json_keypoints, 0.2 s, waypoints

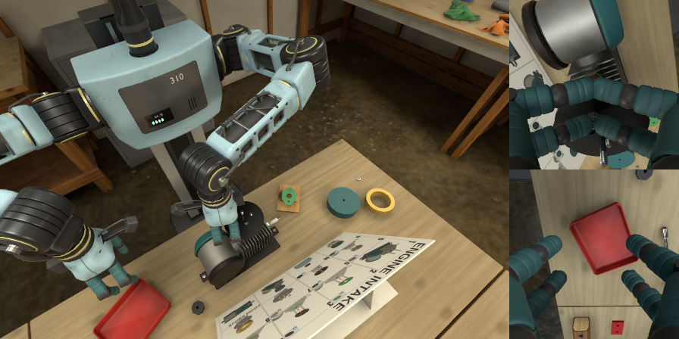R 411 -264 216, 0 0 -100, 100 0 0, 54, tips 18 -35 131, 19 35 131, -19 34 131, -19 -35 131. L 438 -33 182, -1 1 -100, -92 39 1, 0, tips 19 5 107, 19 -6 107, -19 -8 109, -19 8 109. Base. Camera 706 -87 723, -54 28 -79, 54 84 -7
{"right": {"points": [410.6, -265.0, 335.9, 374.1, -264.5, 215.8, 447.7, -264.3, 216.1], "thumb": [18.3, -34.9, 131.0], "index": [18.6, 34.9, 131.1], "middle": [-18.6, 34.5, 131.2], "ring": [-18.6, -34.7, 131.1]}, "left": {"points": [439.0, -34.4, 302.4, 429.0, -29.5, 182.5, 447.4, -37.3, 182.3], "thumb": [18.6, 5.2, 107.2], "index": [18.6, -5.5, 107.1], "middle": [-18.6, -8.5, 109.3], "ring": [-18.6, 7.9, 109.2]}, "base": [0.0, 0.0, 0.000]}

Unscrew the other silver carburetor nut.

{"right": {"points": [410.6, -264.7, 336.1, 374.0, -264.2, 216.0, 447.9, -264.1, 216.2], "thumb": [18.3, -35.1, 131.0], "index": [18.6, 35.3, 131.2], "middle": [-18.6, 34.9, 131.2], "ring": [-18.6, -35.1, 131.2]}, "left": {"points": [448.4, -34.0, 301.8, 437.8, -35.6, 181.8, 458.0, -32.4, 181.8], "thumb": [18.6, 6.2, 107.2], "index": [18.6, -5.5, 106.1], "middle": [-18.6, -4.5, 106.3], "ring": [-18.6, 4.9, 106.2]}}
